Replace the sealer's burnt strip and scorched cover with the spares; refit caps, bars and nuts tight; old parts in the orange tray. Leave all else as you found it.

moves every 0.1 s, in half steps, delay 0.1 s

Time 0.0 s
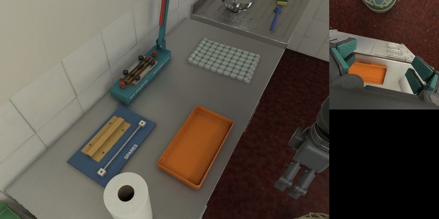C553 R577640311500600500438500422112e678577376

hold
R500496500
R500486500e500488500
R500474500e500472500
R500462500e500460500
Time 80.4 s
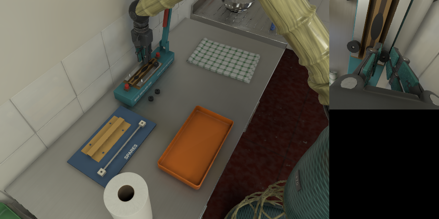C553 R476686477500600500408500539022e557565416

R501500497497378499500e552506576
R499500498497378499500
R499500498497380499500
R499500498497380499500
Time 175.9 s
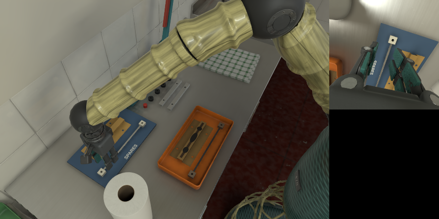C553 R447685345501600500417501555037e546562356

R478530494e476528519
R493532500e485518506
R501520497e495506499
hold
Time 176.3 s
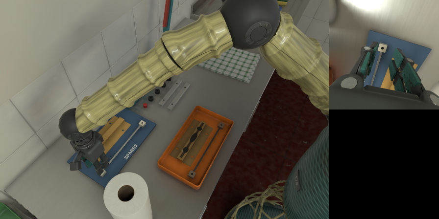C553 R441692343500600500417500556037e540569358

hold
hold
R502510496
R505522493
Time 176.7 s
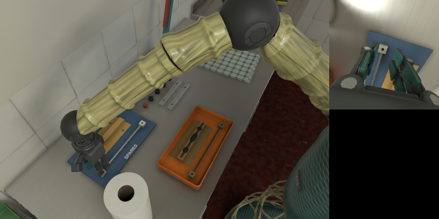C553 R441692343500600500417500555037e540569358

R506534494
R502536499
R500532500
R500526500
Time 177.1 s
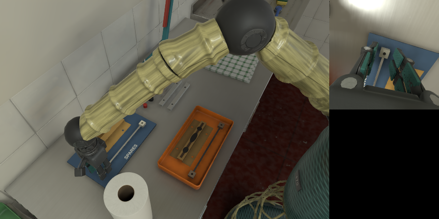C553 R442699342500600500417500555037e538572357

Re496508505
hold
R501498502
R500500500501498502477
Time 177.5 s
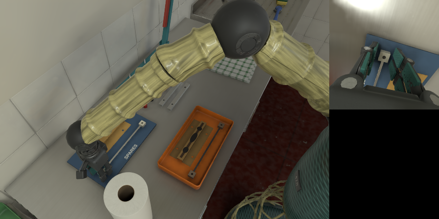C553 R442702342500600500417500555037e537574358

hold
R500500500500500500500
hold
hold
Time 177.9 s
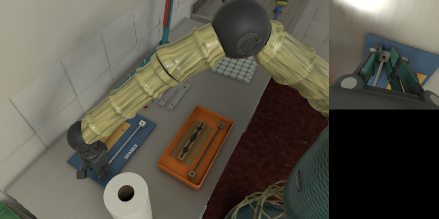C553 R442702342500600500416500555021e537573357

hold
R501472497
R500440500
R503416510
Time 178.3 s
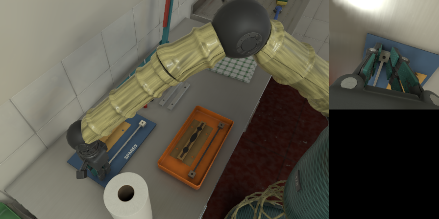C553 R442700342500600500417500555021e538572357

R505414520e530460520
R507430540e528464532
R511450558e523470540
R515474581e520478551
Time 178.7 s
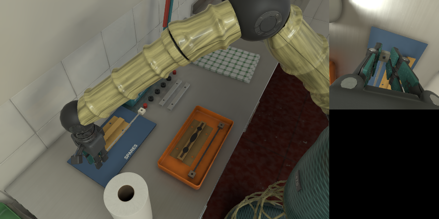C553 R443683347499600500417499555021e544564361

R520490597e515484558
R520500606e516488563
R520500609e516490563
R521498608e516492563
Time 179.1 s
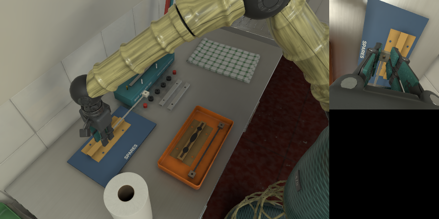C553 R446680366499600499416500555021e548560374

R521498608e517494562
R520498606502498499500e516496560
R520500606e516498560
R520500606e516500560
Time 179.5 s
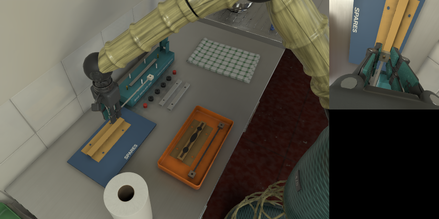C553 R451679390500600500416500554021e552558388

R521500608e519502561
R521498608e519504561
R519500605e517508557
R518502594e516510551
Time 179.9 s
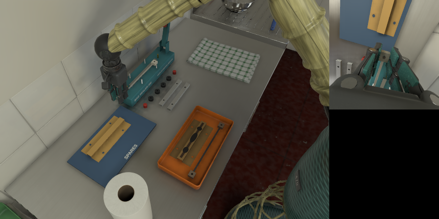C553 R455680414500600500416500554021e556559402

R516506583e512510544
R511510558
R508516537
R505512516
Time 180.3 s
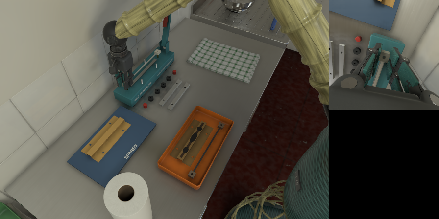C553 R459681432500600500416500554021e559562413

hold
hold
hold
R499500498
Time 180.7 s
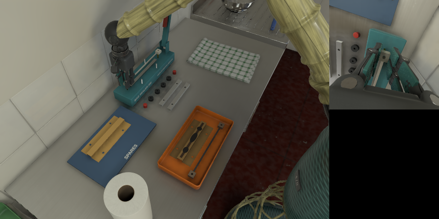C553 R459682434500600500416500554021e559562413

hold
R499500498
hold
hold
R499500498
